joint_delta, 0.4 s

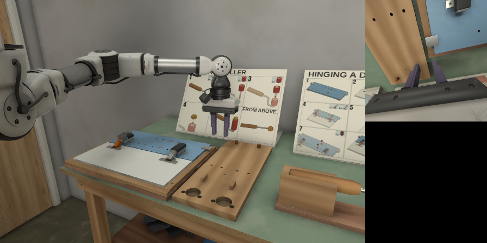R joints -21 98 94 83 81 87 118, 789 -201 60, -1 -1 -100, -1 100 -1, 32. Torso joints 629. Base. Camera 65 -495 344, 81 50 -30, 51 -86 -4

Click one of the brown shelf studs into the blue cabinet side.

R614463525311522488580500 B500500500
